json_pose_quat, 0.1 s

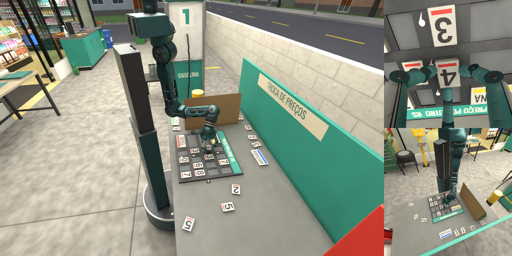R 209 -244 34, 0 0 -100, 84 55 0, 44, tips 0 -31 152, 26 15 152, -26 15 152. Base. Camera -264 -940 819, 37 71 -60, 88 -48 -2
{"arm": {"position": [0.209, -0.244, 0.034], "rotation": [0.000, -0.476, -0.880, -0.002], "gripper": 0.044, "thumb": [0.000, -0.031, 0.152], "index": [0.026, 0.015, 0.152], "middle": [-0.026, 0.015, 0.152]}, "base": [0.000, 0.000, 0.000]}

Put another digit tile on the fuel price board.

{"arm": {"position": [0.209, -0.244, 0.035], "rotation": [-0.001, -0.476, -0.879, -0.001], "gripper": 0.029, "thumb": [0.000, -0.026, 0.151], "index": [0.020, 0.008, 0.149], "middle": [-0.020, 0.012, 0.150]}}
